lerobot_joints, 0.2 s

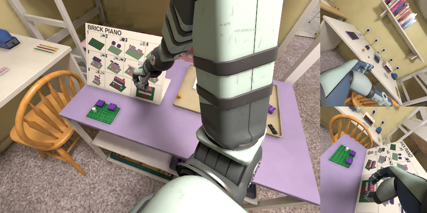R joints 161 5 -29 130 -20 4 -17, 443 -316 153, 0 4 -100, 100 -8 0, 27, tips 12 19 105, 20 59 106, 6 59 105, -8 34 55. L joints 150 39 -21 142 -67 50 17, 501 261 257, 78 -62 9, -61 -73 31, 81, tips 13 10 103, 18 -89 104, 3 -89 105, -11 -90 102. Torso joints 625. Base. Head -47 53. Camera 103 -54 589, 40 -44 -80, -74 -68 0
{"right_j1.pos": 161.0, "right_j2.pos": 4.5, "right_j3.pos": -28.5, "right_j4.pos": 130.5, "right_j5.pos": -20.1, "right_j6.pos": 3.9, "right_j7.pos": -16.7, "right_grip.pos": 34, "right_thumb_x.pos": 12.4, "right_thumb_y.pos": 19.2, "right_thumb_z.pos": 104.6, "right_index_x.pos": 20.3, "right_index_y.pos": 59.1, "right_index_z.pos": 105.7, "right_middle_x.pos": 5.6, "right_middle_y.pos": 58.9, "right_middle_z.pos": 105.3, "right_ring_x.pos": -8.3, "right_ring_y.pos": 33.6, "right_ring_z.pos": 55.3, "left_j1.pos": 149.9, "left_j2.pos": 38.5, "left_j3.pos": -20.8, "left_j4.pos": 141.6, "left_j5.pos": -67.2, "left_j6.pos": 49.5, "left_j7.pos": 16.9, "left_grip.pos": 100, "left_thumb_x.pos": 12.6, "left_thumb_y.pos": 10.3, "left_thumb_z.pos": 103.3, "left_index_x.pos": 17.8, "left_index_y.pos": -89.0, "left_index_z.pos": 104.3, "left_middle_x.pos": 3.3, "left_middle_y.pos": -89.5, "left_middle_z.pos": 105.3, "left_ring_x.pos": -10.6, "left_ring_y.pos": -90.1, "left_ring_z.pos": 102.1, "t1.pos": 624.5, "forward.pos": 0.0, "left.pos": 0.0, "turn_left.pos": 0.0, "pan.pos": -47.4, "tilt.pos": 53.2}

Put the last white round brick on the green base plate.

{"right_j1.pos": 161.6, "right_j2.pos": 4.7, "right_j3.pos": -41.6, "right_j4.pos": 134.2, "right_j5.pos": -28.0, "right_j6.pos": 3.7, "right_j7.pos": -24.1, "right_grip.pos": 34, "right_thumb_x.pos": 12.6, "right_thumb_y.pos": 18.4, "right_thumb_z.pos": 104.6, "right_index_x.pos": 20.3, "right_index_y.pos": 59.2, "right_index_z.pos": 105.7, "right_middle_x.pos": 5.6, "right_middle_y.pos": 58.7, "right_middle_z.pos": 105.3, "right_ring_x.pos": -8.5, "right_ring_y.pos": 33.7, "right_ring_z.pos": 55.0, "left_j1.pos": 149.7, "left_j2.pos": 38.6, "left_j3.pos": -20.7, "left_j4.pos": 141.4, "left_j5.pos": -67.2, "left_j6.pos": 49.6, "left_j7.pos": 16.9, "left_grip.pos": 100, "left_thumb_x.pos": 12.6, "left_thumb_y.pos": 10.3, "left_thumb_z.pos": 103.3, "left_index_x.pos": 17.8, "left_index_y.pos": -89.0, "left_index_z.pos": 104.3, "left_middle_x.pos": 3.3, "left_middle_y.pos": -89.5, "left_middle_z.pos": 105.3, "left_ring_x.pos": -10.6, "left_ring_y.pos": -90.1, "left_ring_z.pos": 102.1, "t1.pos": 624.9, "forward.pos": 0.0, "left.pos": -0.2, "turn_left.pos": 0.0, "pan.pos": -47.3, "tilt.pos": 53.2}
